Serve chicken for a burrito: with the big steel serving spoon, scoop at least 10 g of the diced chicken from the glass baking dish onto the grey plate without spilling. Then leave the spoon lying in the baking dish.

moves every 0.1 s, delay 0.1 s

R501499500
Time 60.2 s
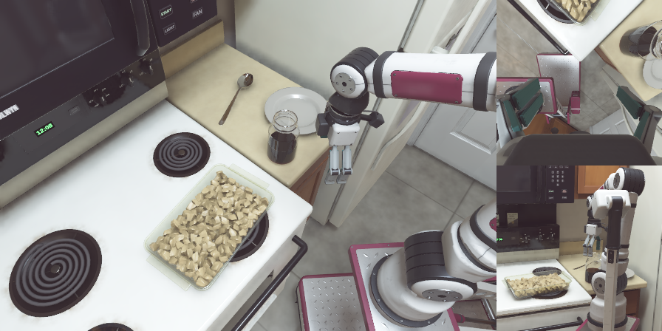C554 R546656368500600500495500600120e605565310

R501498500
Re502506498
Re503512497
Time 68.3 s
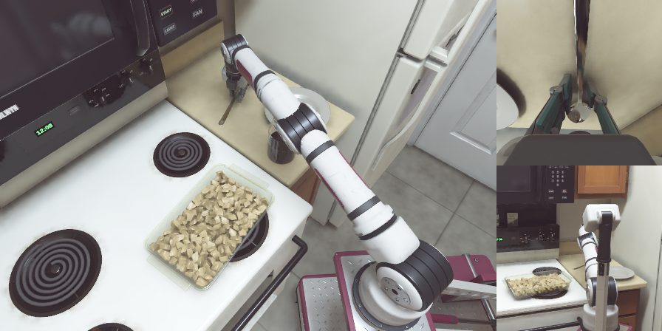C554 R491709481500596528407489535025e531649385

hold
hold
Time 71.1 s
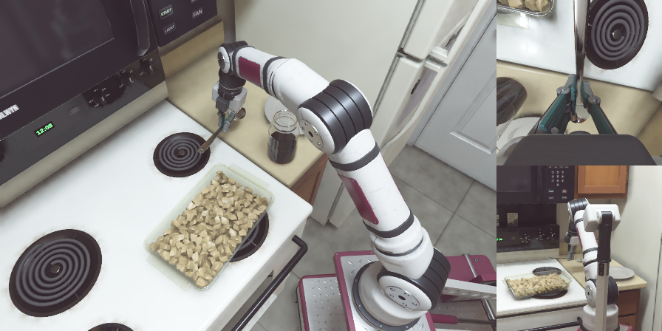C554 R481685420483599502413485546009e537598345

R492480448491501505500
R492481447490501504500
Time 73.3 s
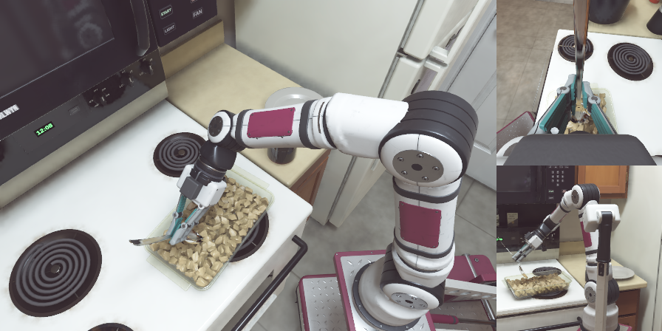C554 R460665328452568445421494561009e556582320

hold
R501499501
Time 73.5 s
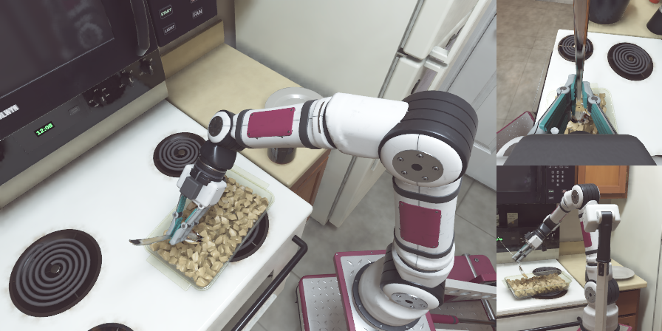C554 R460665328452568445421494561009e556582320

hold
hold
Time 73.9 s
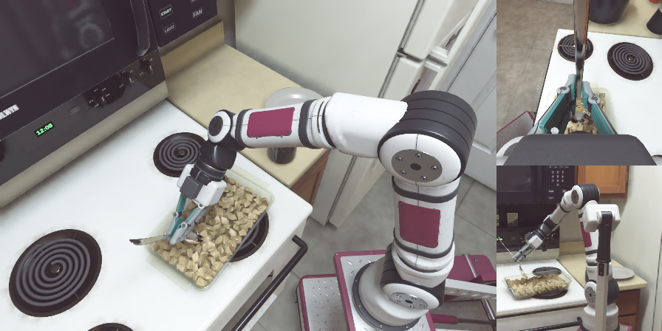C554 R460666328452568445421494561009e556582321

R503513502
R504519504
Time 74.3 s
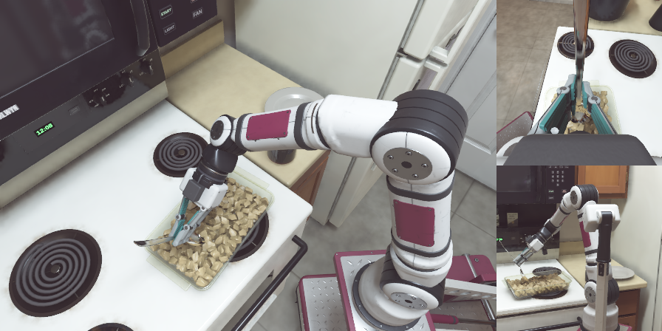C554 R461671329452568444421495561009e553583322

R505514506502499498500
R505512507503500497500
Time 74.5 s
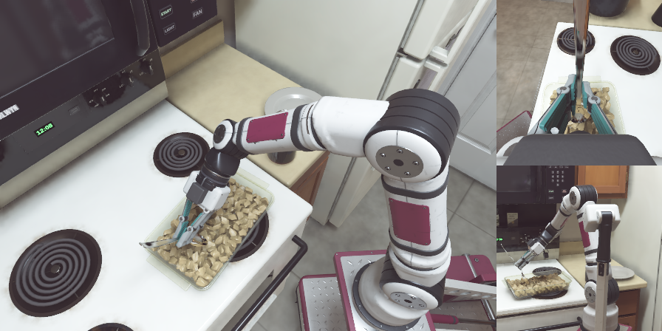C554 R462675330453568444421495561009e552584323

R506512507505500496500
R506514505509500494500
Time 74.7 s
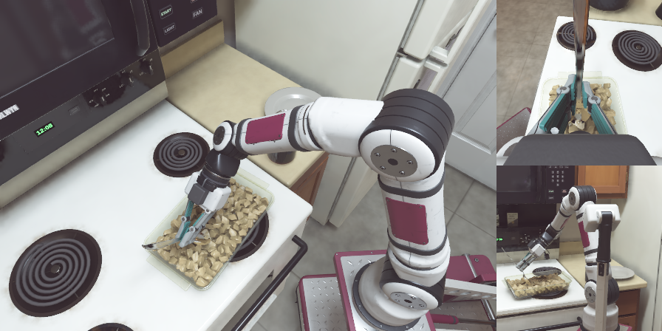C554 R463678332454570445421495561009e551584324

R505514505513501492500
R505513506514500490500
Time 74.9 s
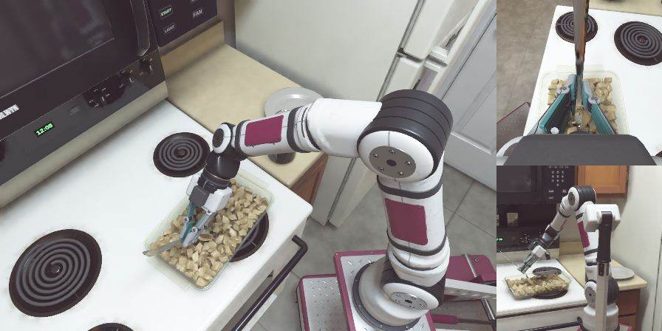C554 R464682333459577452420495560009e550584322

R506512508514500490500
R509513512515500490500
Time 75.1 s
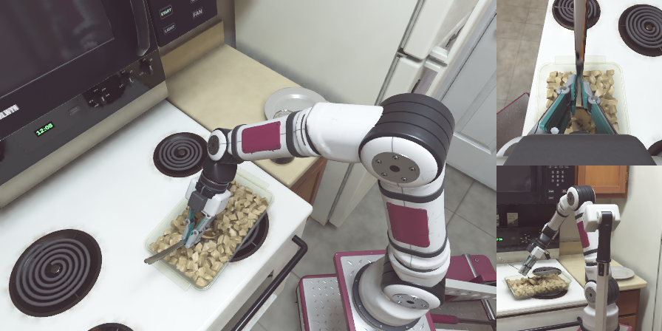C554 R465685334465585460420495560009e549584320

R511513514516500490500
R510512514515500490500
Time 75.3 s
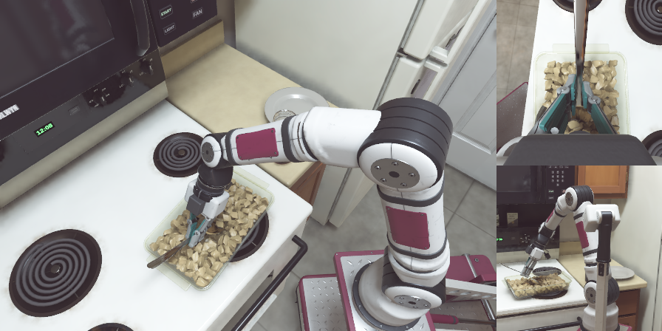C554 R467689337472591470419495559009e549584318

R509511513515500490500
R508510511515500490500
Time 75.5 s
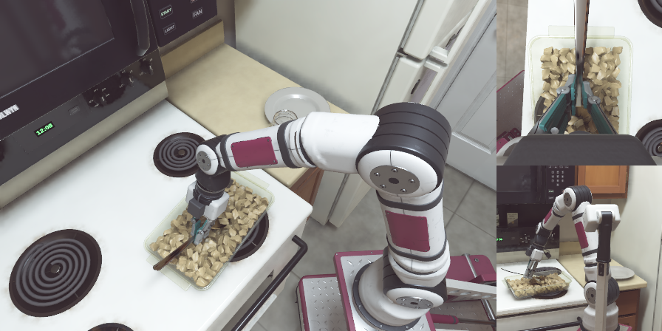C554 R469691340479596480419494559009e547585316

R506508508515500490500
R504503504515500490500e488504481
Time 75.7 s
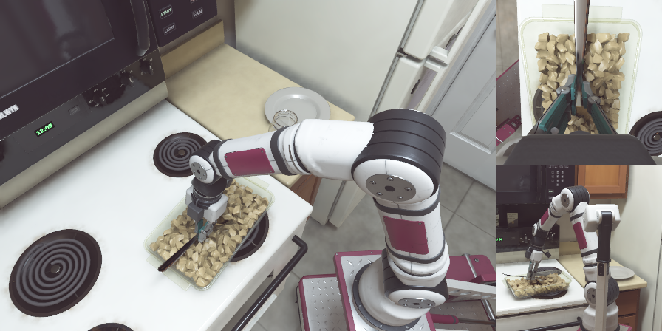C554 R470693342485598488419494558009e546585315

R501497501515500490500e488505478
R499489498515499490500
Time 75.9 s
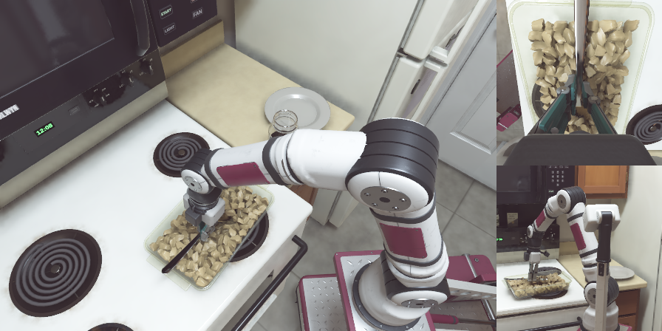C554 R471695343494600502418494557009e542586309

R498482496515499490500
R499477493515498490500
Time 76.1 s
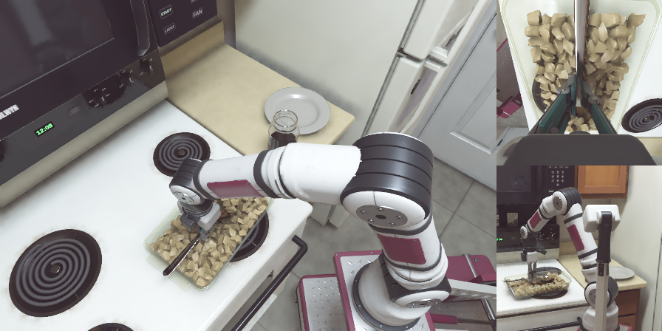C554 R471692342502599513417494556009e541587305

R500476492515496491500
R502475492514493491500
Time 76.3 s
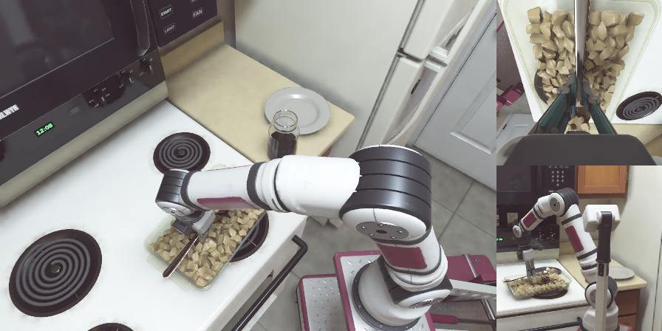C554 R470687341509597524416494554009e540588301

R503476492513492492500
R504479493512493493500
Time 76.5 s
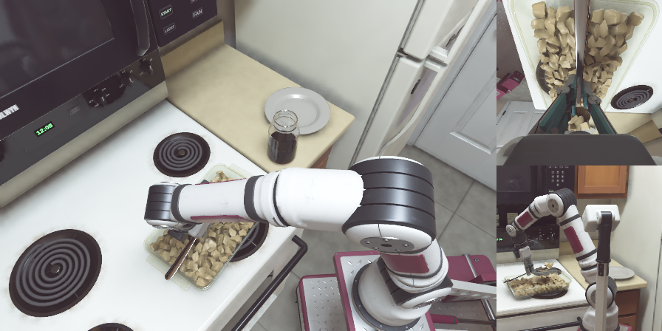C554 R471682339513593535413494548009e541588298

R504483495511494495500
R503487497508495496500
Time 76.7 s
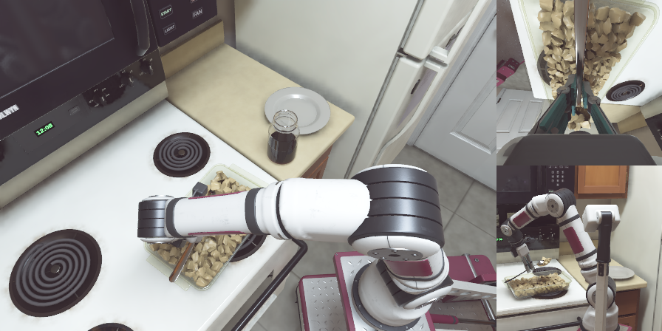C554 R471678338515589543410495543009e541587295

R503489498506496497500
hold
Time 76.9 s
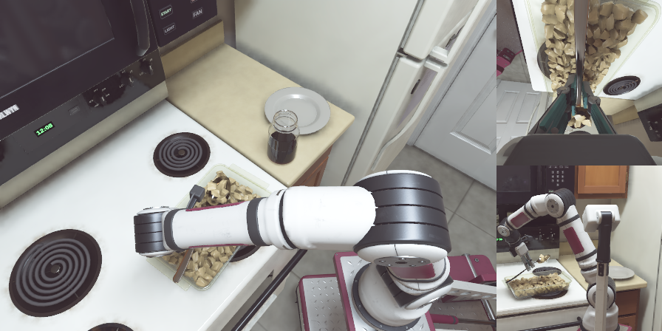C554 R472676337516586548409495540009e542587295

hold
hold
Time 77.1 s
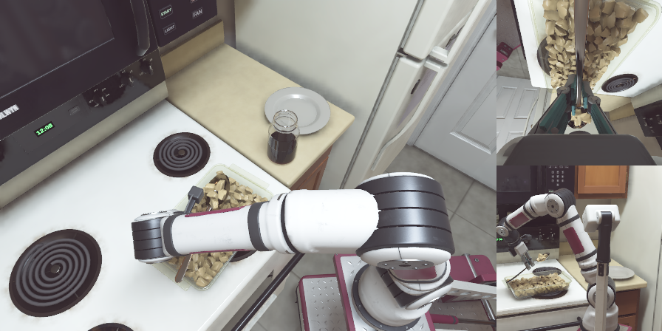C554 R472675337516585550408495539009e542587294

hold
hold
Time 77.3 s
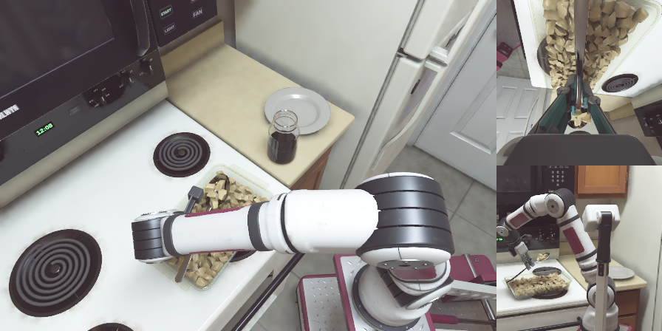C554 R472675337516585550408495539009e542587294

R500499511498501500500
R500500524496503501500
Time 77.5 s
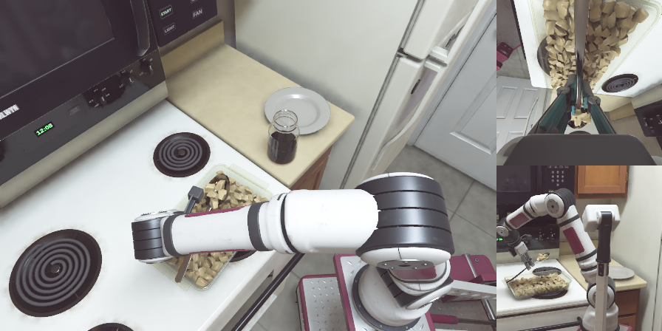C554 R472675337516585550408495539009e542587295

R500502538494505503500
R501503546494507504500
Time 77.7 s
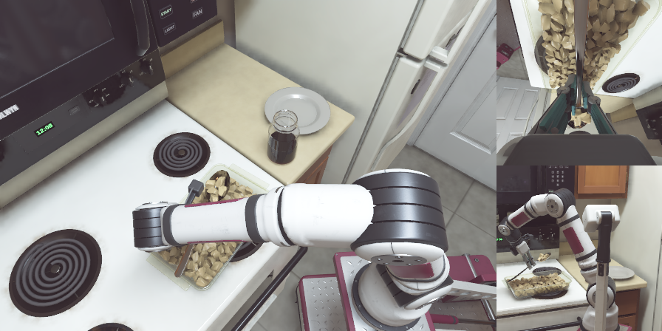C554 R472676344517587546409496542009e540588298

R502504549494508504500
R503505549495508504500
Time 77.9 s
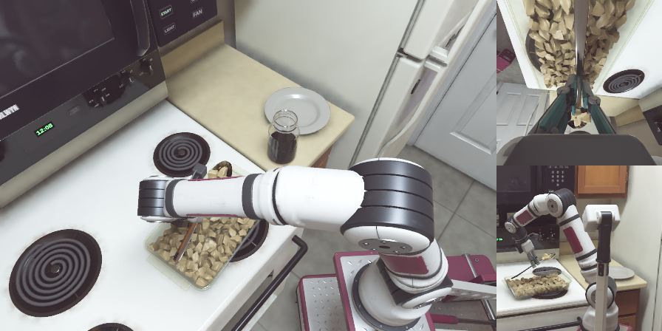C554 R472677354517590541412495547009e538589303

R505504549496508504500
R507505549496509503500
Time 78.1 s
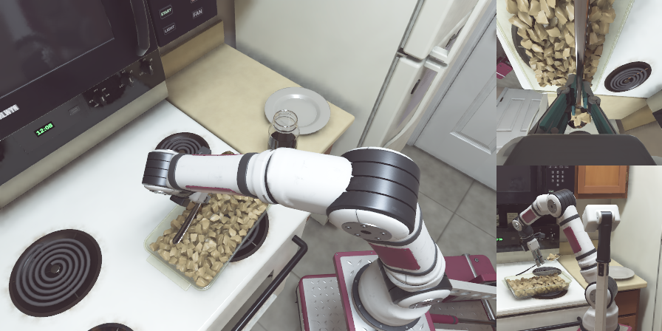C554 R472679365517592536415495553009e535590308

R508505549496509503500
R508505549496510503500e486510523
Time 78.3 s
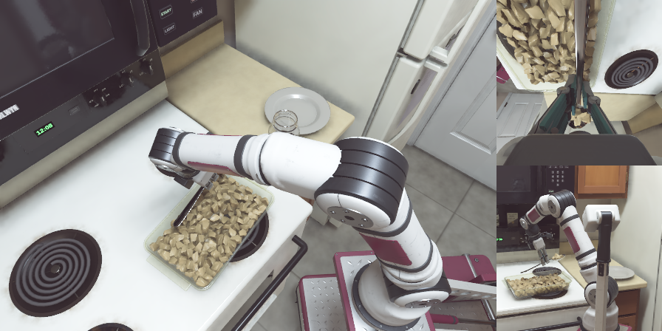C554 R474680376517593532419495559009e533592313

R510505549497510504500e487511524
R511506548498510504500
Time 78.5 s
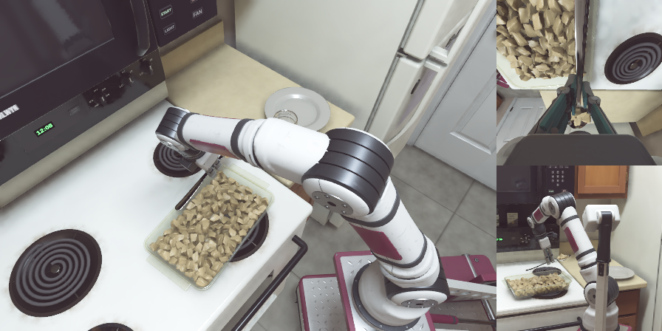C554 R476682387517595527424495565009e529594319

R512507547498511503500
R513506548497512503500
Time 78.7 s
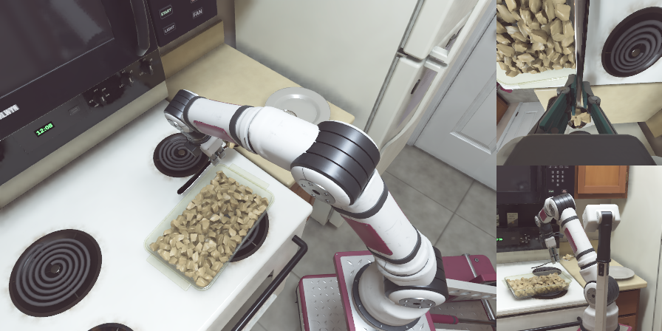C554 R478684397517596524430494571009e527597325

R514506547498511504500
R516506547498511504500
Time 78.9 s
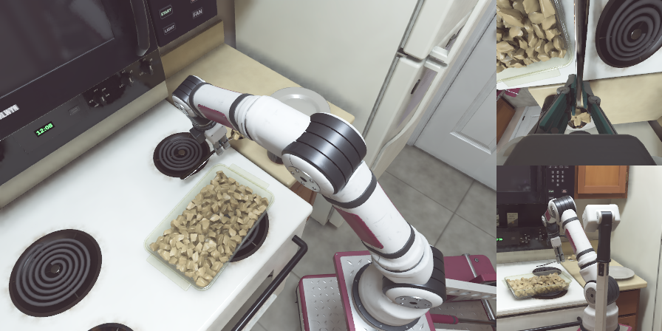C554 R481686407516597520436495577009e526601333

R517507546498512504500
R518508545498513504500
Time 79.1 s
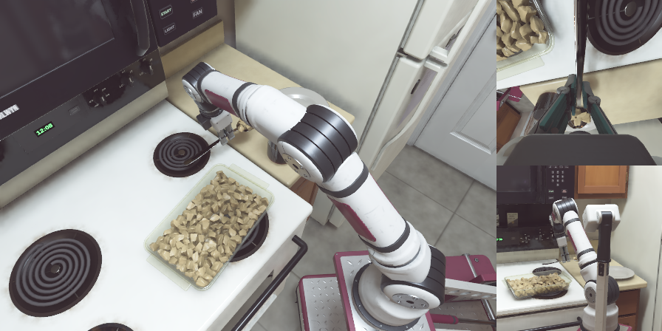C554 R484688418515597517443495582009e525604340

R519507545498513504500
R520507544499513505500
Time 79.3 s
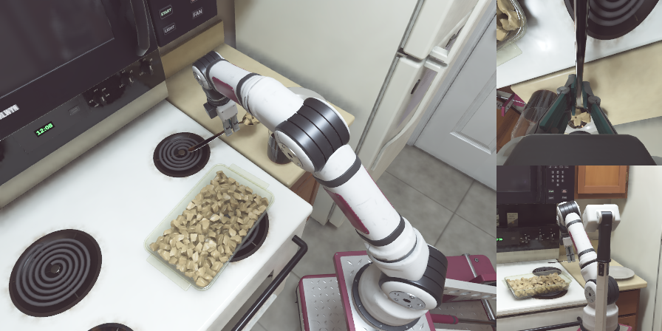C554 R487689425514598514450495586009e525606344

R522507541499513505500
R522507537499513505500
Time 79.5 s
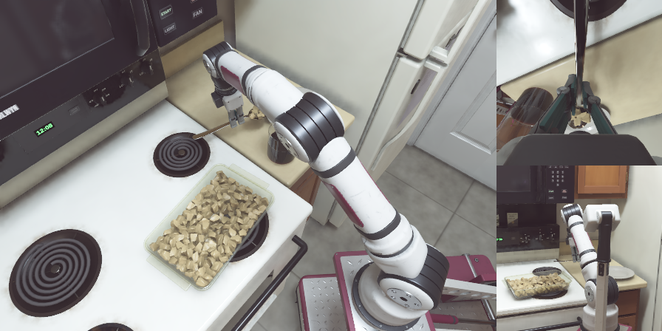C554 R492691435512599512459494591009e526611352

R522506534499512505500
R522506532499512506500
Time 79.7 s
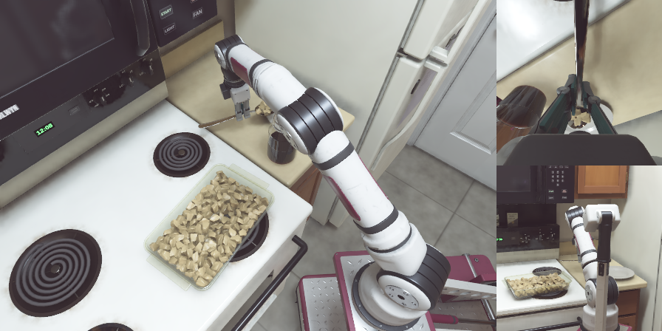C554 R496693443509599509468494595009e528614359

R523506529500512506500
R524506528500512507500
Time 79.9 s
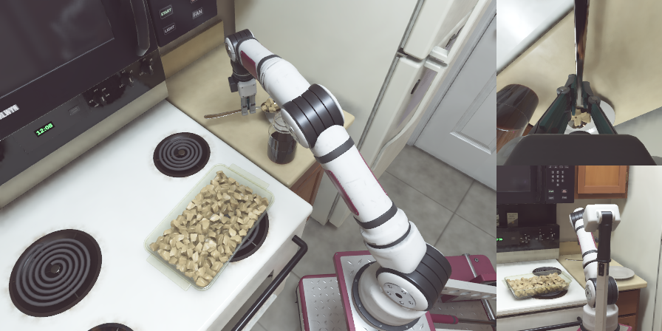C554 R502696452505600507480494598009e532619368

R523503525500512509500e516506520
R521498521500512512500e518500515
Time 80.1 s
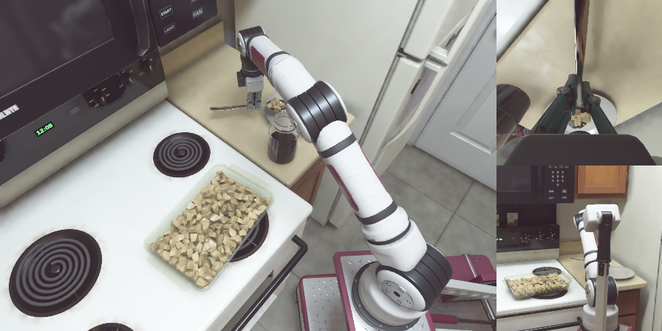C554 R507698458500600507489493599009e535620372

R515493515500510514500
R511490510500508516500
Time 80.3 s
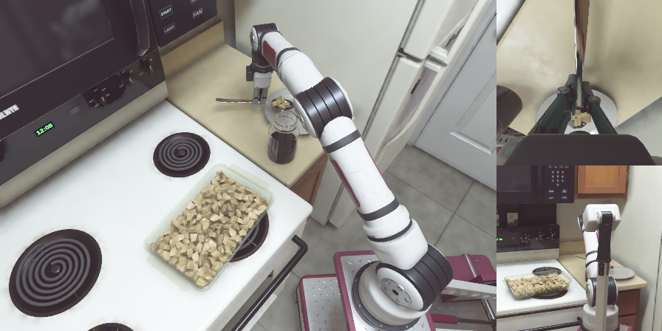C554 R510698461494600507496493600009e537620373

R508487507501508517500
R508487507501508517500
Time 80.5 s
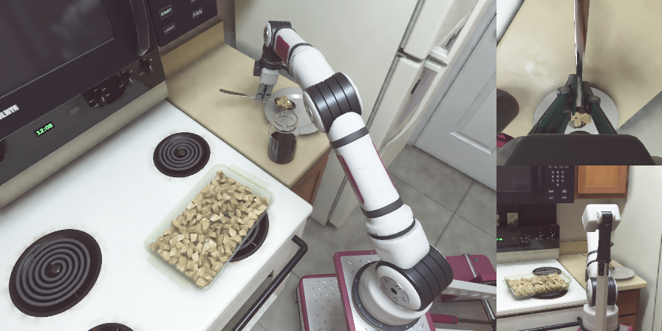C554 R513696464482598507503493600009e543618375

R509486506502507517500
R511486505502507516500
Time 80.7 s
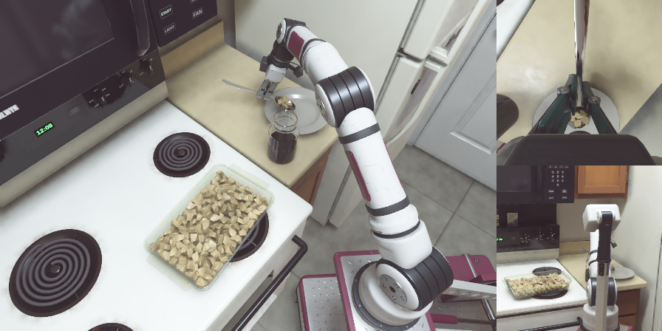C554 R514694466470595510511493599009e548614375

R512486504503508516500
R512487504503508516500
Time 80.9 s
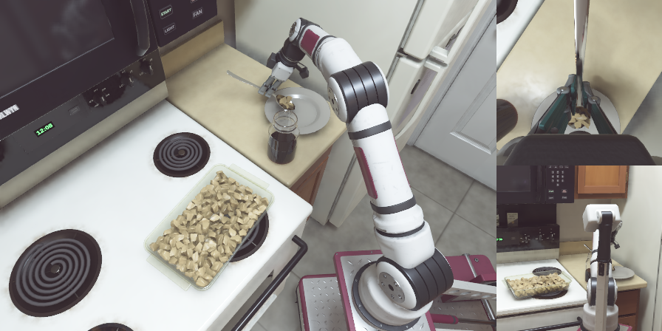C554 R517690467457589515518493598009e556609374

R514486502503508517500
R514487501503507516500
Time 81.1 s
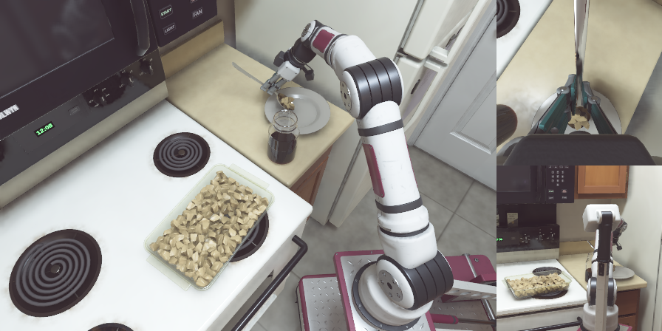C554 R519689468450584519524493597009e559608374

R515487500505507516500
R516488499505507516500
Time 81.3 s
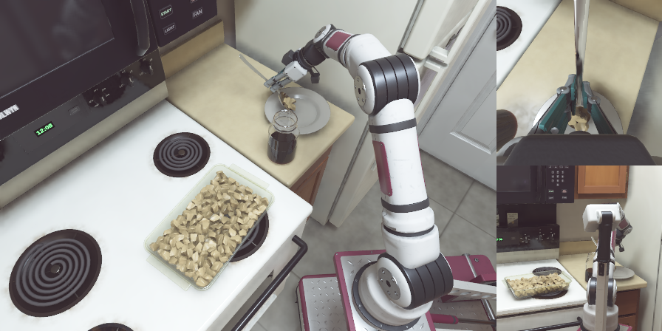C554 R522686469439575525531494595009e567603372

R517488498505507516500
R516489497505505516500
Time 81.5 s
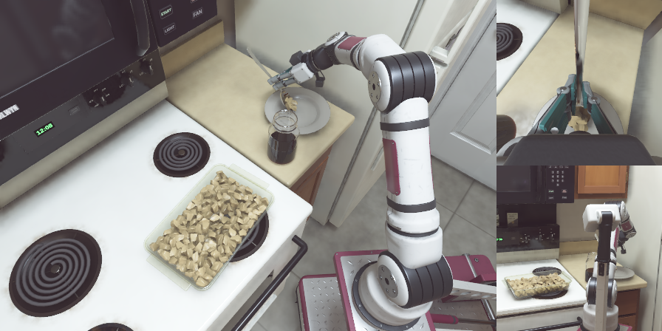C554 R525684469433568530536494593009e570602371

R514490496505503515500
R512492496505502514500
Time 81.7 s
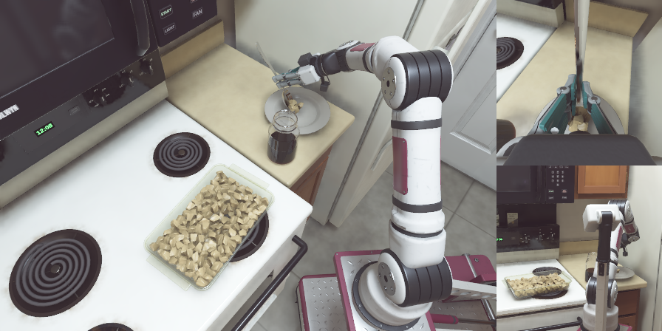C554 R529682468426556537542495591009e578600370

R510492495505501514500
R511492495505500513500
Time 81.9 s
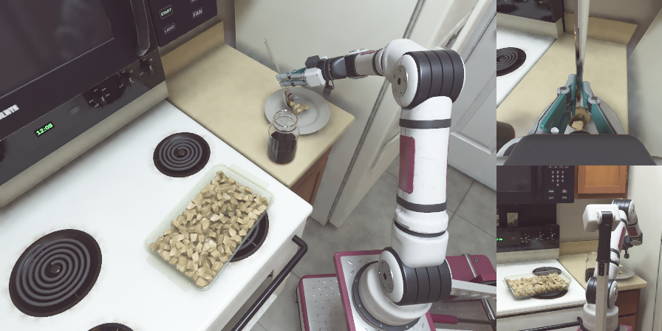C554 R530681468422549539543496590009e580600371

R510493496505499512500
R508495497504499511500
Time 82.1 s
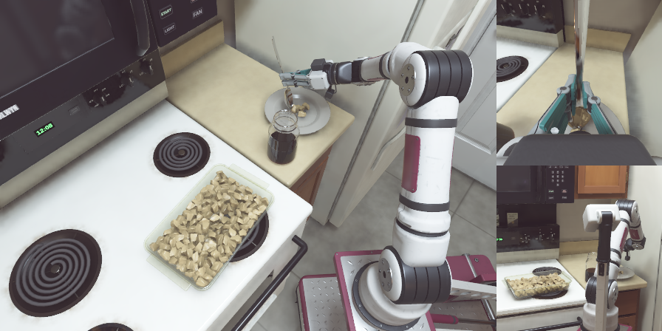C554 R533679467417538542544496590009e585601372

R506496497503500508500
R504496497502500505500
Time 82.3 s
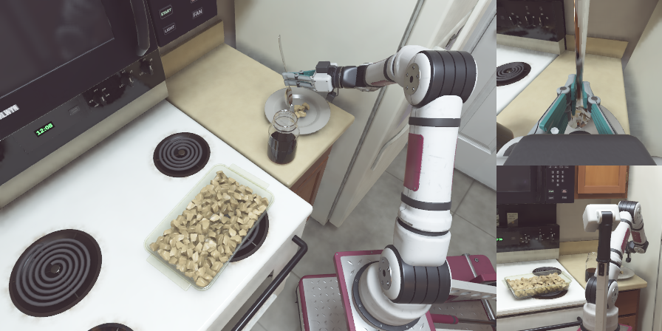C554 R535678466415530542544497590009e587602373

R502496498501500503500
R501498499
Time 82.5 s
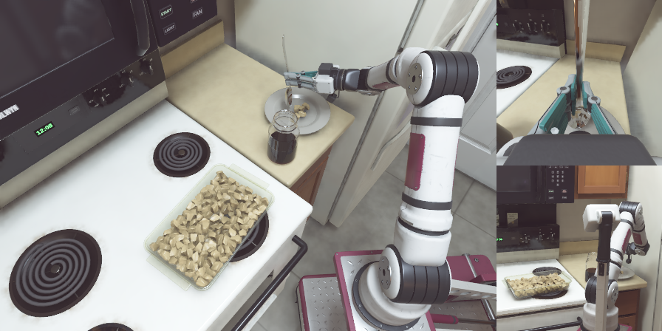C554 R535678466414527543544497590009e588603373

hold
hold
